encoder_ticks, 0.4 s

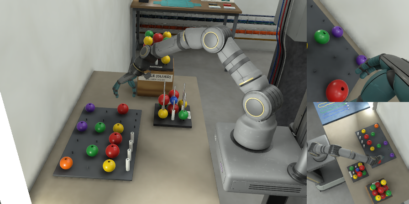R joints 43 45 10 77 31 36 -65, 554 -263 108, -3 2 -100, 99 11 -2, 61, tips 13 2 104, 18 76 105, 3 76 105. Torso joints 572. Base. Camera 396 811 747, 3 -85 -53, -100 -6 4
2534,2565,2158,2921,2402,2460,1303,61,13,2,104,18,76,105,3,76,105,572,0,0,2048

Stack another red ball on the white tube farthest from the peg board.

2541,2629,2182,2870,2401,2458,1247,61,13,2,104,18,76,105,3,76,105,572,0,0,2048
